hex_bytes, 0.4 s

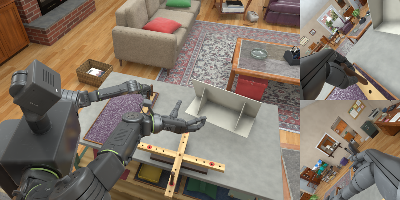R 132 563 554, 67 1 74, 74 15 -66, 81, tips 13 -10 103, 18 89 104, 3 90 105, -11 90 102, -24 88 86. L -24 1034 1153, 11 98 15, -58 19 -79, 9, tips 13 -28 105, 18 -51 106, 3 -48 105, -10 -44 103, -23 -44 92. Base. Camera 1165, -1 68 73, 100 1 0

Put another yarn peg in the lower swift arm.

800800800800800800000800800800800800800800800800800800800800800800C6587769E9D68959F5FFF800800800800800800800800800800800800800800800800800800
